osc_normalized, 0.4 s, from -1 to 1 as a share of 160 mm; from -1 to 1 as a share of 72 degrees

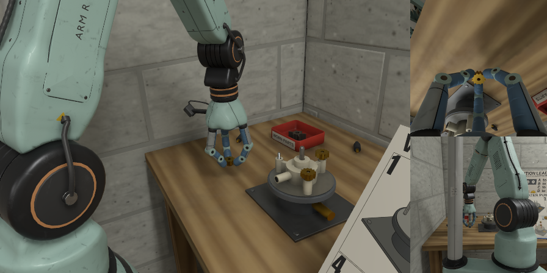R 279 250 58, 0 0 -100, 92 38 0, 19, tips 0 -17 146, 15 9 146, -16 9 146. Base. Camera 119 -375 421, 16 89 -42, 97 -21 -9

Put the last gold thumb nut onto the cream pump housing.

[0.112, -0.119, 0.219, -0.002, 0.004, 0.502, 0.94, 0.000, 0.000, 0.000, 0.000, 0.000, 0.000, 0.000, 0.000, 0.000, 0.000, 0.000, 0.000]
